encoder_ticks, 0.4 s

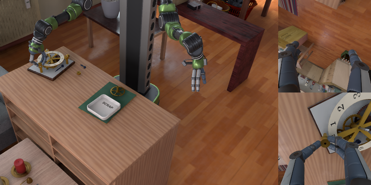R joints 6 17 75 -9 -53 -165, 636 -290 889, 0 0 -100, -95 30 0, 16, tips 0 -17 144, 12 15 146, -12 16 146. L joints 41 35 74 -29 -110 -44, 532 686 1057, 33 34 -88, -94 6 -33, 126, tips 0 75 145, 12 -74 147, -12 -74 147. Torso joints 746. Base. Camera 1766 919 2073, -68 -31 -67, -46 89 4
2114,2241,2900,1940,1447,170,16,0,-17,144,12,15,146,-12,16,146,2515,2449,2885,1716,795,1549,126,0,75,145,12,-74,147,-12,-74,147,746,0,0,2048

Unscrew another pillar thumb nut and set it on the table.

2095,2237,2941,1915,1403,208,1,0,-8,141,12,6,143,-12,6,143,2515,2449,2885,1717,795,1549,126,0,75,145,12,-74,147,-12,-74,147,746,0,0,2048
